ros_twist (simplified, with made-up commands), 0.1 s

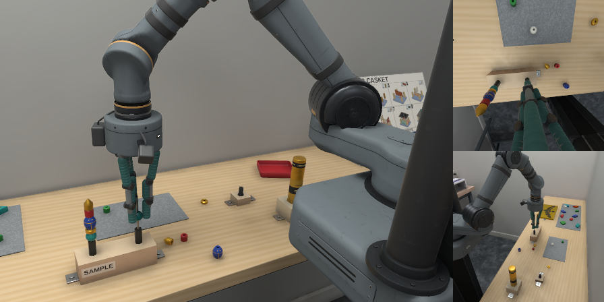R 372 365 976, -1 0 -100, 63 -77 -1, 18. Camera -275 536 1393, 80 -45 -39, -47 -88 6

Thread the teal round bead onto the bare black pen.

twist: {linear: {x: -0.003, y: 0.002, z: -0.057}, angular: {x: 0.00, y: 0.00, z: 0.00}}
gripper: {position: 0.014}
